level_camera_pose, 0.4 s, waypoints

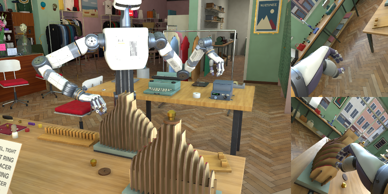R -243 435 1330, 46 87 -19, 81 -50 -31, 9, tips 14 38 124, 23 63 126, 5 62 126, -10 40 66, -21 39 59. L 451 291 1658, 0 100 0, -65 0 76, 23, tips 15 -28 124, 23 -66 126, 6 -66 125, -10 -40 66, -22 -39 60. Base. Camera 637, 0 26 97, 100 1 0
R439609582546587481581450469009t500500500i500500500m500500500r500500500l500500500 L613573665500600500435500576023t500500500i500500500m500500500r500500500l500500500 B500500500

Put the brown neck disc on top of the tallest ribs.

R440572580529595488588468466011t501496500i501498499m502498499 Lt500501500i499500500r500500501
